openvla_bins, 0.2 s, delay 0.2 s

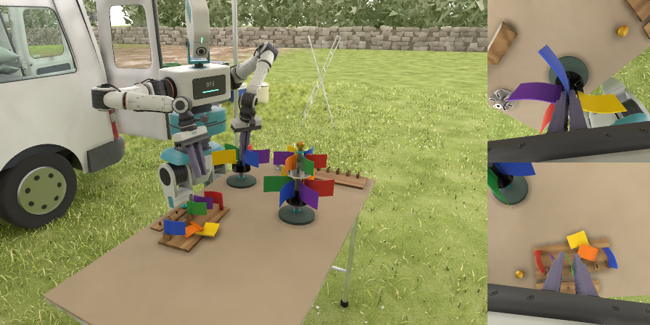R -160 40 1304, 23 95 19, -64 30 -71, 20. L 0 -58 1642, -8 80 59, -92 16 -35, 5. Base. Camera 1527, -1 -93 -38

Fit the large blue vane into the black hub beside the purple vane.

128 128 128 128 128 128 40 128 131 130 128 128 128 1 128 128 128
